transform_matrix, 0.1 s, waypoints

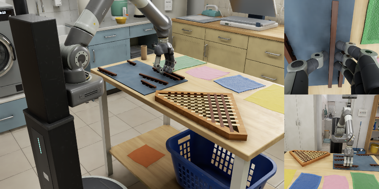R 657 -27 41, 7 -1 -100, 98 -20 7, 15, tips 0 -20 176, 30 18 178, 0 18 178, -30 18 178. Base. Camera -572 -1050 612, 65 64 -42, 70 -72 -2
matrix: 0.198 0.978 0.066 0.657 0.980 -0.197 -0.014 -0.027 0.000 0.067 -0.998 0.041; gripper: 0.015; thumb: 0.000 -0.020 0.176; index: 0.030 0.018 0.178; middle: 0.000 0.018 0.178; ring: -0.030 0.018 0.178
base: 0.000 0.000 0.000

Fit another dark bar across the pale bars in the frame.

matrix: 0.212 0.975 0.067 0.659 0.977 -0.212 -0.016 -0.027 -0.002 0.069 -0.998 0.035; gripper: 0.009; thumb: 0.000 -0.015 0.176; index: 0.030 0.012 0.178; middle: 0.000 0.013 0.178; ring: -0.030 0.012 0.178
